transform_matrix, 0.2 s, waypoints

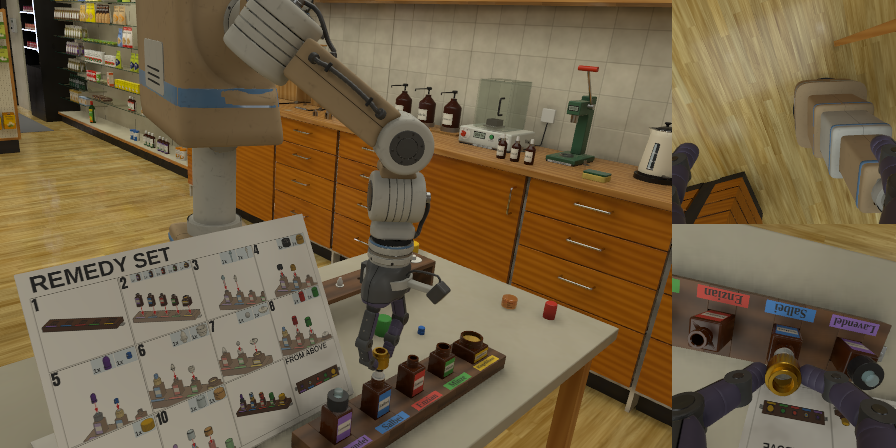R 53 -647 119, 0 0 -100, -91 -43 0, 21, tips 0 -20 145, 0 18 146. L 344 322 418, 0 0 -100, 0 -100 0, 126, tips 0 75 146, 0 -74 147. Base. Camera -344 -1199 547, 46 82 -33, 88 -47 6
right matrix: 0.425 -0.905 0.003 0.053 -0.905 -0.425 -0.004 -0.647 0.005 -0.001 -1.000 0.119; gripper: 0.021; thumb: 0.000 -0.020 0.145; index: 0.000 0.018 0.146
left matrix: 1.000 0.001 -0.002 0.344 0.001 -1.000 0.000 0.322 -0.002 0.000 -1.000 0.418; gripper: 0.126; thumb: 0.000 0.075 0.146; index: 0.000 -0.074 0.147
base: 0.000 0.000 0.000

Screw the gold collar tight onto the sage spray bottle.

right matrix: 0.425 -0.905 0.002 0.052 -0.905 -0.425 -0.003 -0.647 0.004 -0.001 -1.000 0.105; gripper: 0.006; thumb: 0.000 -0.005 0.140; index: 0.000 -0.004 0.137
left matrix: 1.000 0.001 -0.002 0.344 0.001 -1.000 0.000 0.323 -0.002 0.000 -1.000 0.418
